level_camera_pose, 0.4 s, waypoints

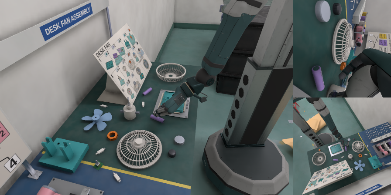R 32 547 583, -64 66 38, -51 0 -86, 19, tips 15 23 124, 15 71 126, 6 44 75. Base. Camera 608, -2 63 78, 100 4 0
R508637396436566538449500414019t500500500i500500500m500500500 B500500500

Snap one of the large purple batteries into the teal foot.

R508648396436566538449500414020
